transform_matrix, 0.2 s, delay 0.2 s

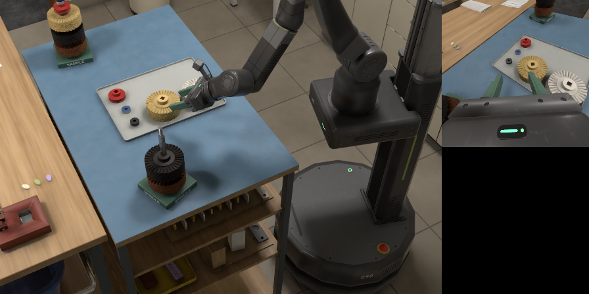R 630 14 135, 69 -44 -57, -54 -84 0, 56. Base. Camera 730 1383 1428, -11 -66 -74, -98 18 -2
matrix: 0.480 -0.542 0.690 0.630 -0.311 -0.840 -0.444 0.014 0.821 -0.002 -0.572 0.135; gripper: 0.056
base: 0.000 0.000 0.000

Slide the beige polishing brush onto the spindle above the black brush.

matrix: 0.483 -0.534 0.693 0.649 -0.306 -0.845 -0.438 -0.065 0.820 -0.001 -0.572 0.110
